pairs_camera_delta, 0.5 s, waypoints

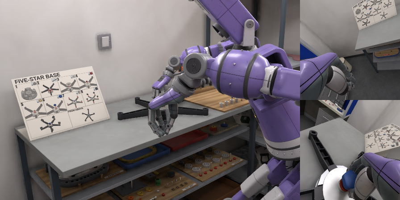R 61 7 1753, 3 96 29, -85 18 -50, 14, tips 4 30 121, 27 62 124, 5 56 120, -10 43 56. L 42 88 946, 4 96 29, 95 5 -31, 0, tips 14 -41 123, 22 -50 125, 4 -50 125, -13 -51 122. Base. Camera 582, -4 -96 -29

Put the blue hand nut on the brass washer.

R: position x=-1 y=+10 z=-1 rotation rx=+0.5 ry=+18.0 rz=+5.8 grip=-14 thumb thumb_x=+15 thumb_y=+34 thumb_z=-14 index index_x=-5 index_y=-16 index_z=-5 middle middle_x=+0 middle_y=-9 middle_z=-2 ring ring_x=+0 ring_y=+0 ring_z=+0 | L: position x=-2 y=+0 z=+1 rotation rx=-0.1 ry=+0.0 rz=-0.1 thumb thumb_x=+1 thumb_y=-2 thumb_z=-1 index index_x=+0 index_y=+3 index_z=-1 middle middle_x=+0 middle_y=+1 middle_z=-1 ring ring_x=+0 ring_y=+0 ring_z=+0 | base forward=+0 left=+0 turn_left=+0.0
